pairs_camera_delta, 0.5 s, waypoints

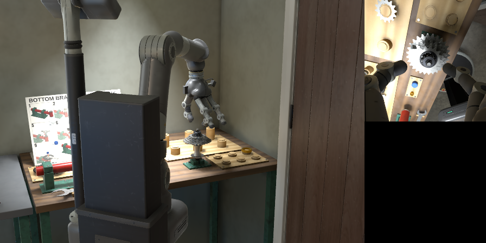R 62 -6 1900, 3 96 29, 60 21 -77, 65, tips 0 -45 171, 30 125 157, 0 43 175, -30 125 157. Base. Camera 683, -1 -96 -26

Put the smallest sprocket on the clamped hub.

position x=+6 y=+45 z=+129 rotation rx=+15.0 ry=-22.1 rz=-20.2 grip=+7 thumb thumb_x=+0 thumb_y=-3 thumb_z=+4 index index_x=+0 index_y=+0 index_z=+0 middle middle_x=+0 middle_y=+5 middle_z=+3 ring ring_x=+0 ring_y=+0 ring_z=+0 | base forward=+0 left=+0 turn_left=+0.0
